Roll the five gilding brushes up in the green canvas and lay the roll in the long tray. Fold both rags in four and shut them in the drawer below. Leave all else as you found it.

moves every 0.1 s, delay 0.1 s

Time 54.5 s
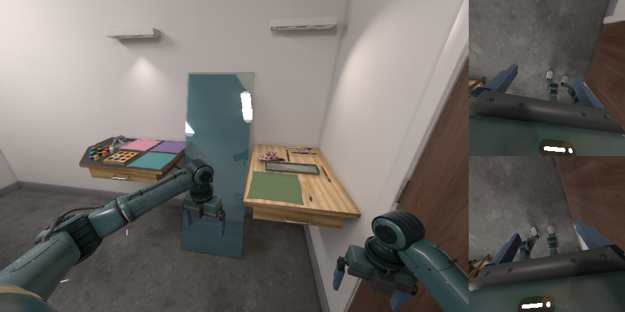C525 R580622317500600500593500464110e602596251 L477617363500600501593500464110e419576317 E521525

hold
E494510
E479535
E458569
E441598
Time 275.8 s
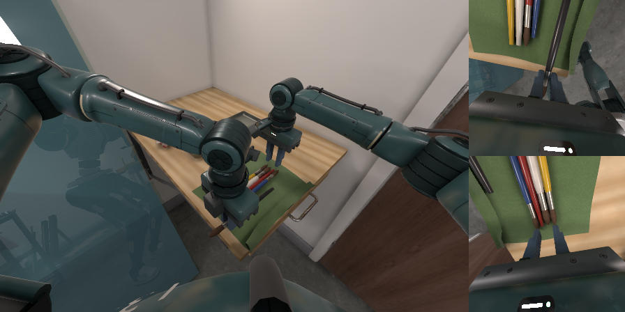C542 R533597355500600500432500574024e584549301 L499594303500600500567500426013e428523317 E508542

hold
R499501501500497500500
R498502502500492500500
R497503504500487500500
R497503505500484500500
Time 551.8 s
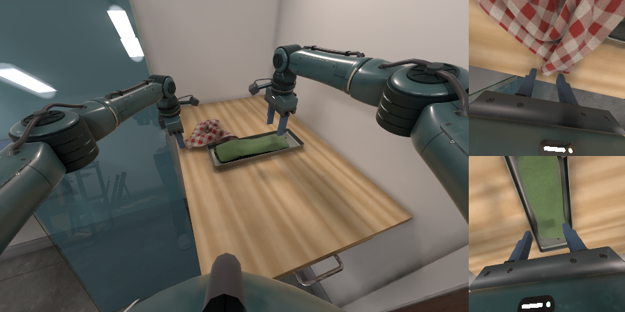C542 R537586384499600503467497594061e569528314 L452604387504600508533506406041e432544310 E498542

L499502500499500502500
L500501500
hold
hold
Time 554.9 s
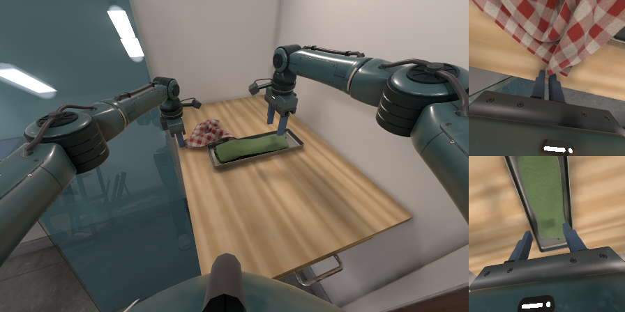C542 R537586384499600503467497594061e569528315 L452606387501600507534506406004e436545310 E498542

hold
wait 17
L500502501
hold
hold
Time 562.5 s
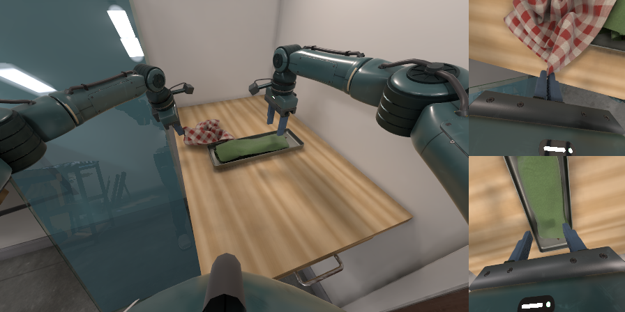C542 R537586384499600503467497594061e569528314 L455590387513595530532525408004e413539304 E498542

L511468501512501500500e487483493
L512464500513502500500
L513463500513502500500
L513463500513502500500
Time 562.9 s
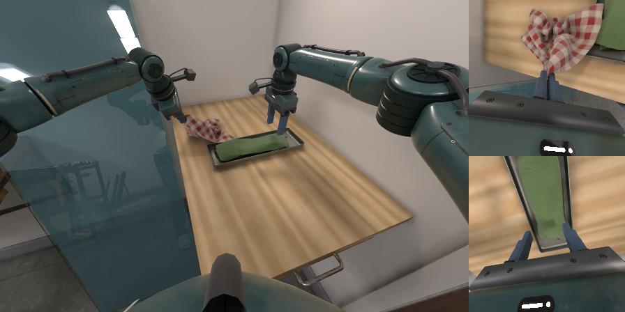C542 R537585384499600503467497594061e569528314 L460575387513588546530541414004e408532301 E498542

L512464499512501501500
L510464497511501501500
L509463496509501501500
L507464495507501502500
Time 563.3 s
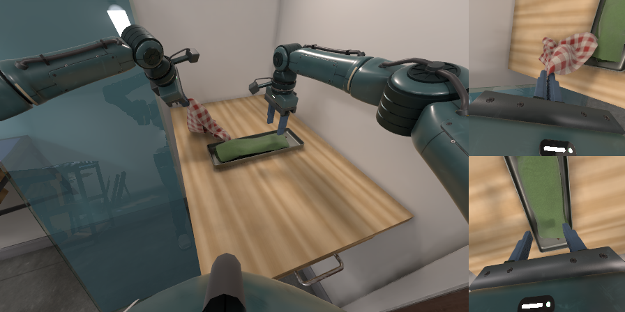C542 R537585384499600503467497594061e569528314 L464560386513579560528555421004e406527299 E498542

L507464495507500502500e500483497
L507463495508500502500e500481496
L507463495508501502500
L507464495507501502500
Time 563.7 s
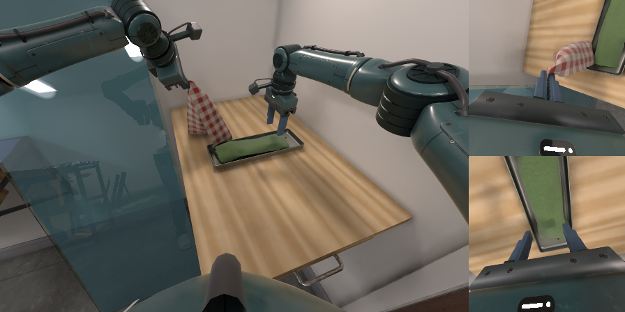C542 R537586384499600503467497594061e569528314 L467544384511573568525564427004e406520298 E498542

L508465495507501501500
L507471496506501501500
L505478497504500501500
L502489499502500501500
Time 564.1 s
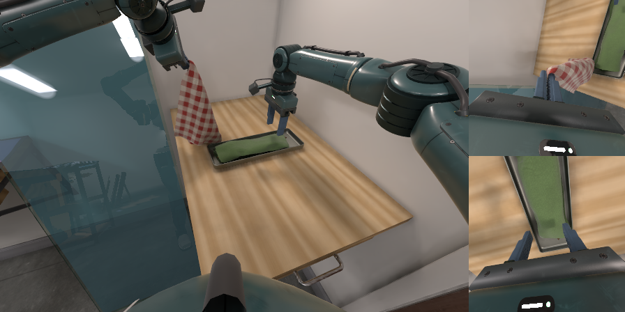C542 R537585384499600503467497594061e569528314 L470532382511567574524570433004e407515297 E498542

hold
hold
hold
hold
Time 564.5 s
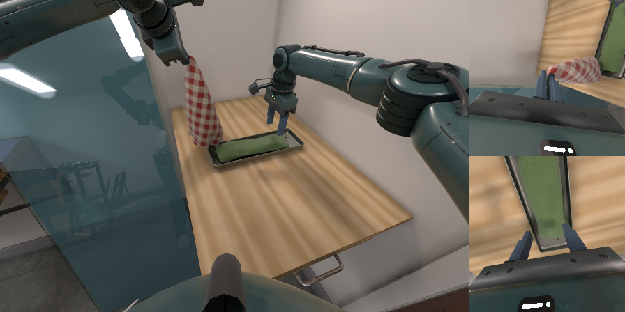C542 R537585384499600503467497594061e569528314 L470531382510566574523571433004e407515297 E498542

hold
hold
hold
hold
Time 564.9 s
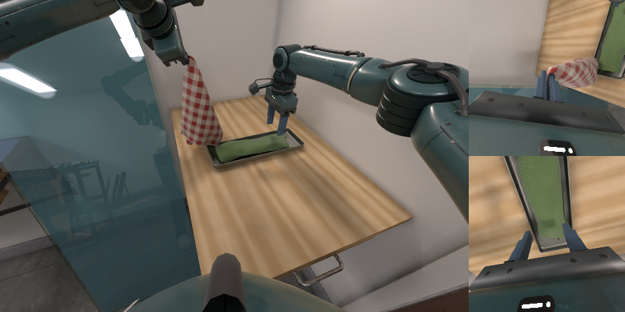C542 R537585384499600503467497594061e569528314 L470531382510566574523571433004e407515297 E498542

hold
hold
L500493498
L500485495500500499500
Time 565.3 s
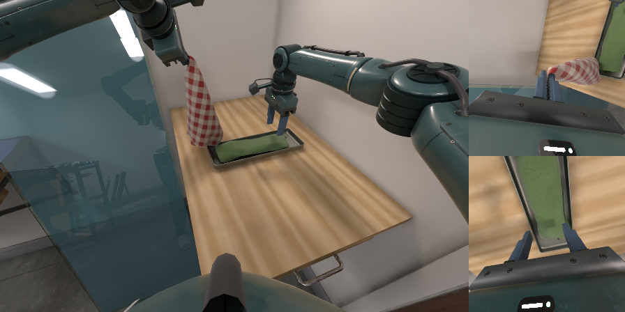C542 R537586384499600503467497594061e569528314 L470530382510567574523571433004e407515297 E498542

L500475492501501499500
L499470491501501499500e499486494
L499467490500501499500e501483493
L499468489500501499500
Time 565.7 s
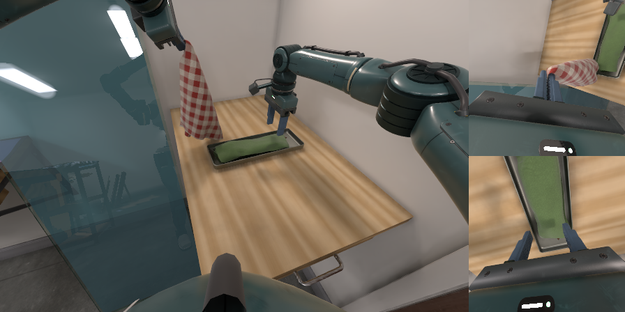C542 R537586384499600503467497594061e569528314 L470519378512566574524571433004e407510295 E498542

L501474482500501499500
L502481475
L503487470
L504488468
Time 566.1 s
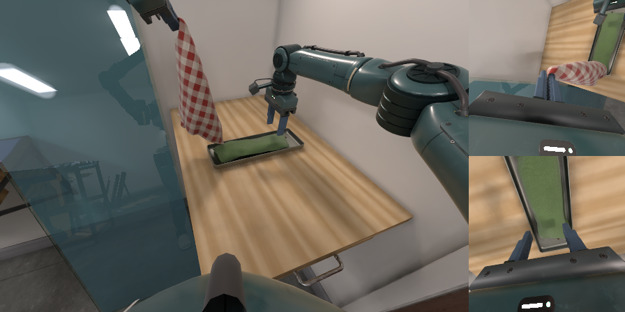C542 R537585384499600503467497594061e569528314 L470510368514566574524571433004e405506291 E498542

L505491467
L505493467
L505496466e493491489
L506498466
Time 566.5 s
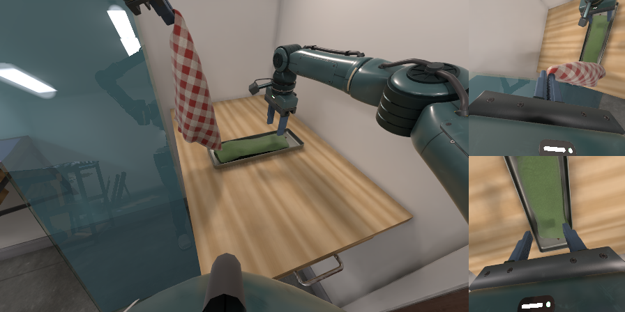C542 R537586384499600503467497594061e569528314 L473507354514565574524571434004e402503287 E498542

L507500466
L507500466
L507500466
L507500468
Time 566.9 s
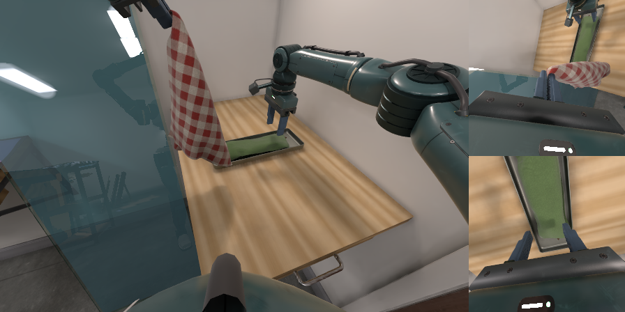C542 R537586384499600503467497594061e569528314 L475507340514565574524571434004e401500284 E498542

L506500473
L504500481
L502500489
hold
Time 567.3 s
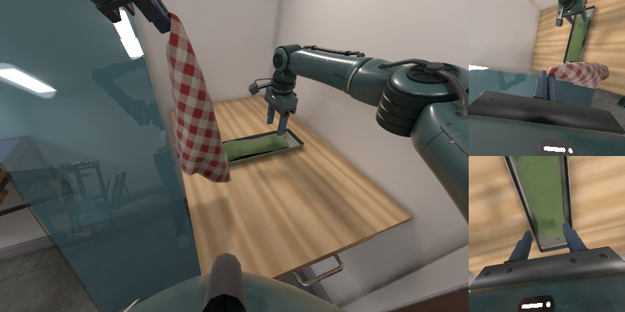C542 R537586384499600503467497594061e569528314 L477507331514566574524571433004e401498283 E498542

hold
hold
hold
hold
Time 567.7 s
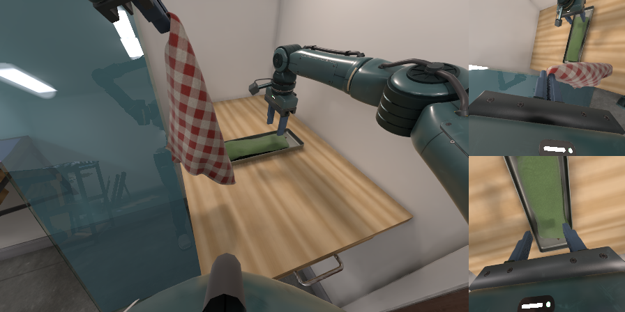C542 R537586384499600503467497594061e569528314 L477507331514566574524571433004e401498283 E498542

hold
hold
hold
hold
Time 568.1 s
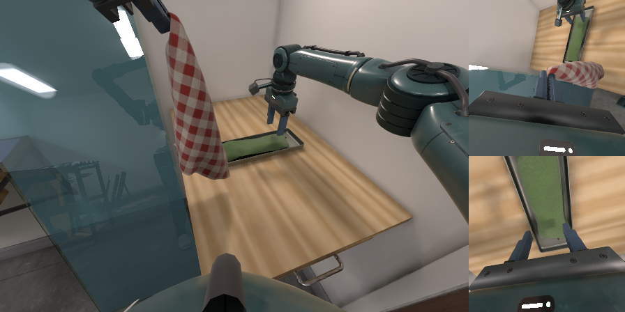C542 R537586384499600503467497594061e569528314 L477507331514566574524571433004e401498283 E498542

hold
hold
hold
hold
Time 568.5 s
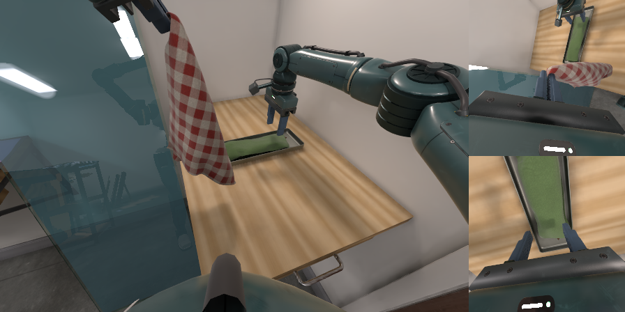C542 R537586384499600503467497594061e569528314 L477507331514566574524570433004e401498283 E498542

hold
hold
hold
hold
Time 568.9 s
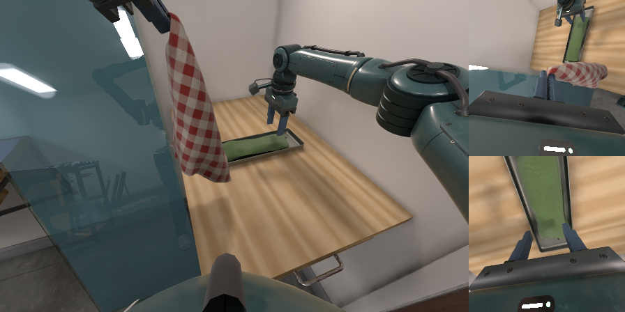C542 R537586384499600503467497594061e569528314 L477507331514566574524571433004e401498283 E498542

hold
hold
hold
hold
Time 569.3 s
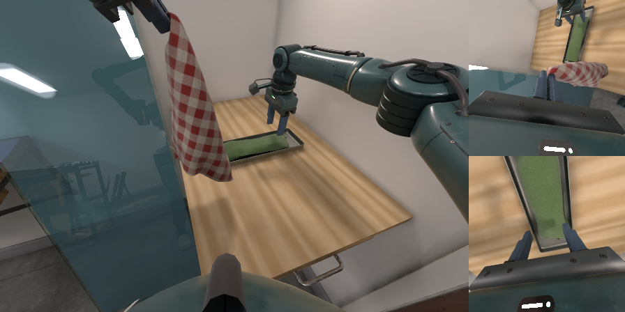C542 R537586384499600503467497594061e569528314 L477507331514566574524571433004e401498283 E498542

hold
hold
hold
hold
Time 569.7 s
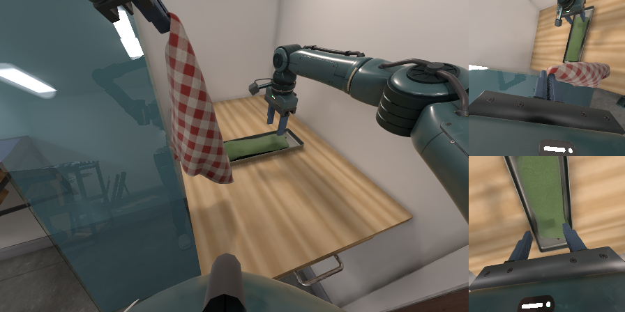C542 R537586384499600503467497594061e569528314 L477507331514566574524571433004e401498283 E498542

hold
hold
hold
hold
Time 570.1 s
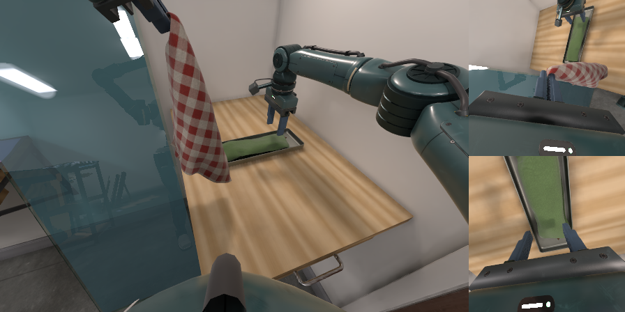C542 R537586384499600503467497594061e569528314 L477507331514566574524571433004e401498283 E498542

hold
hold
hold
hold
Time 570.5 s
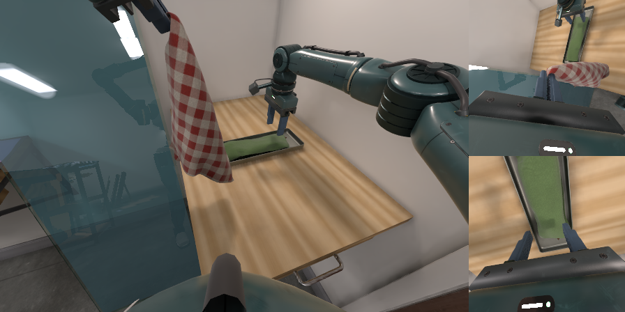C542 R537586384499600503467497594061e569528314 L477507331514566574524571433004e401498283 E498542

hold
B497503499
B490510497
L500499499 B481518495
B475525493
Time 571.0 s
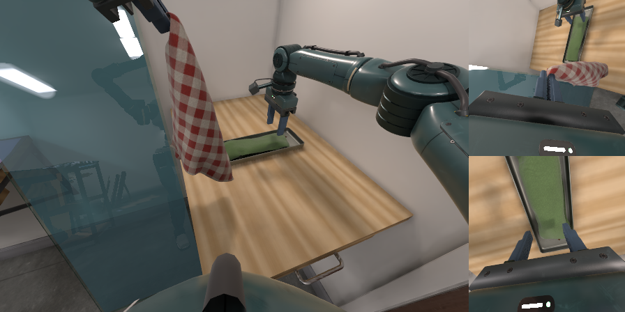C542 R537586384499600503467497594061e567528313 L477507331513566574524570433004e399498281 E498542

B473528492
B475525493
B482518495
L501500501 B491509497
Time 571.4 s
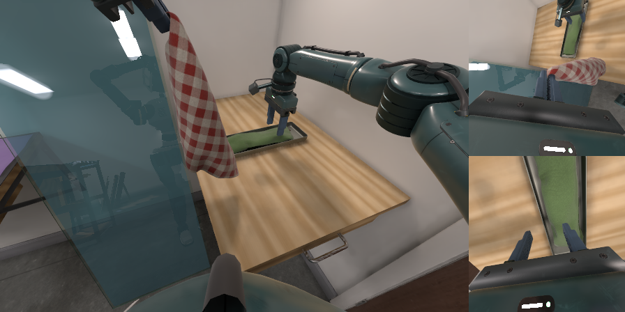C542 R537585384499600503467497594061e569528314 L478506331514566574524571433004e401498282 E498542

hold
hold
hold
hold
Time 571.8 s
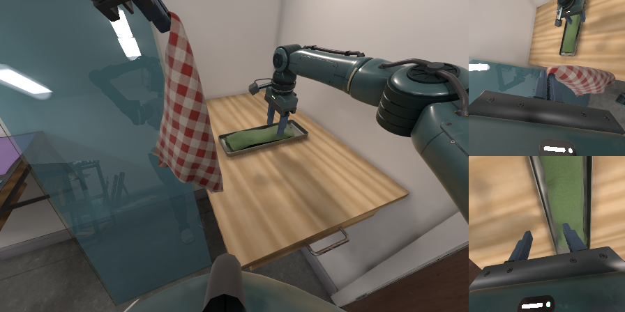C542 R537586384499600503467497594061e569528314 L477506331514566574524570433004e401498283 E498542

hold
hold
hold
R499499497500501501500 L500500501500497498500
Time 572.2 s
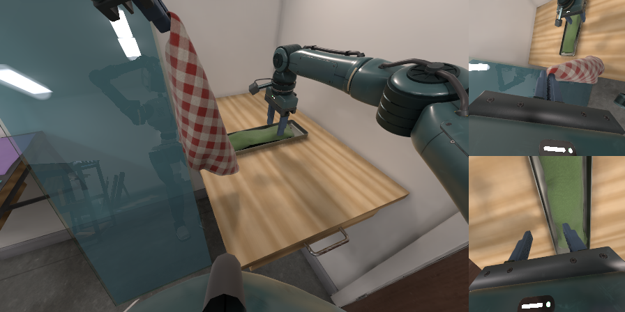C542 R537586384499600503467497594061e569528314 L477506331514566574524570433004e401498283 E498542

R499498494500502503500 L501501501499494496500
R499496490500504505500 L501501502498491494500
R498496487500505506500 L502501503497489492500
R497495486500505507500 L502501503497487491500
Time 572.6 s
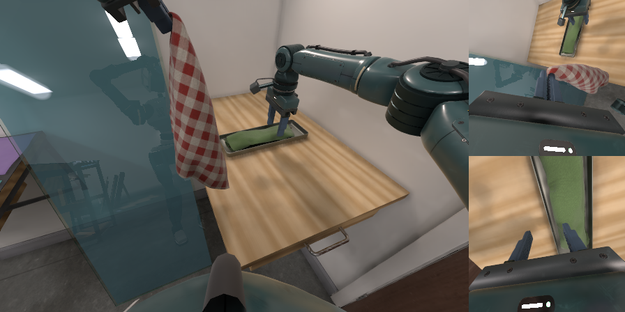C542 R536585381494600503471496596061e576527313 L478507332511566574535567435004e403497284 E498542

R496495486500505507497 L502502503497487491500
R497495486500505507500 L501502503498487491500
R497495486500505507500 L501502503498487491500
R497495486500505507500 L502502503497487491500
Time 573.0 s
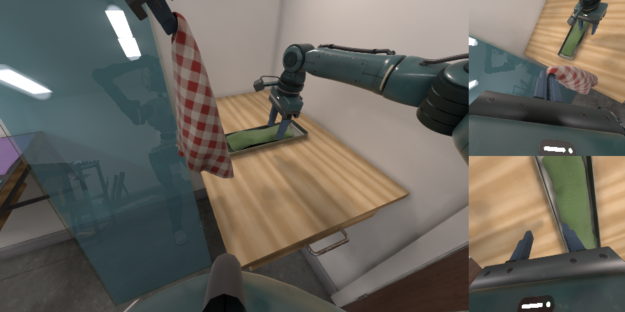C542 R535583375485599504479493597058e586525310 L478508333506568573555559441004e406496285 E498542

R497495486500504506500 L502502502497487491500
R497496486500504506500 L501502503497487490500
R497495486500505507500e518497491 L502502503498487490500
R497495486499505507500e518498490 L502502503498487491500
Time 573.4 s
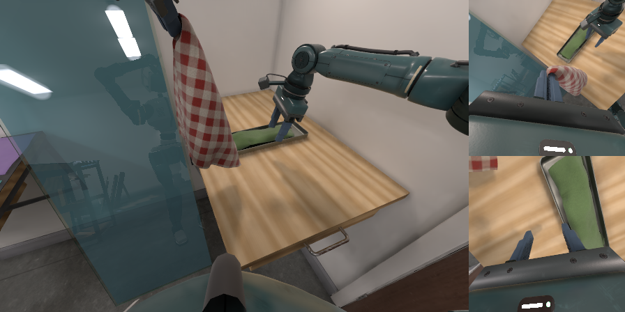C542 R533581369476597506486491599058e594525306 L479508335502570571573547451004e409496287 E498542

R497495486500505507497e516497491 L502502502497488491500
R497496486500505507500e517500490 L502502502497488491500
R497495486500505507500 L502502503497487491500
R497494486500505507500 L502501503498487491500e506496501
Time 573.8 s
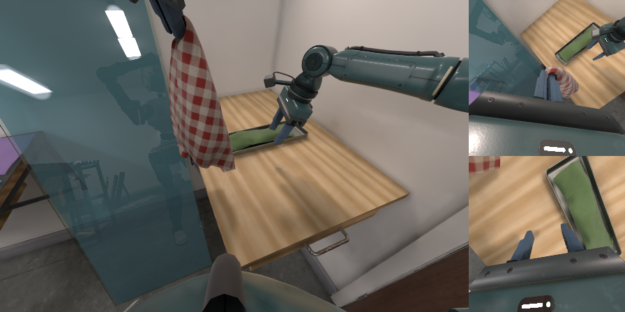C542 R532578363467594508494490599055e601524302 L480509336499573568586535464004e412495288 E498542

R497495487500505507500 L502502503498487491500
R497495487500505506500 L502502502497487491500
R498495486499505506500 L502502502497487491500
R497494486500504507497 L502502503497487491500
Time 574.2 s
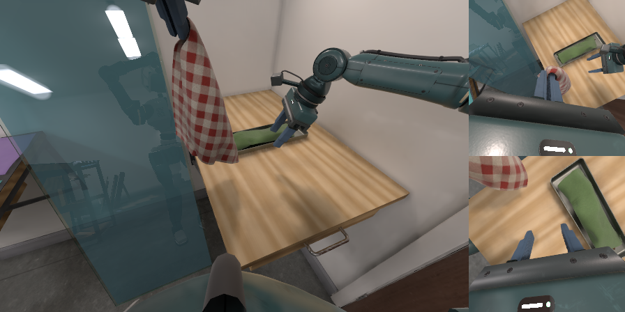C542 R531576357459590511503489599055e607525298 L481510337496576565596522480004e414494289 E498542

R497494486500504507500 L502502502497487491500
R497495487500505507500 L502502502498488491500
R497495487500505507500 L502502503498488491500
R497495486500505507500 L502502503497487490500
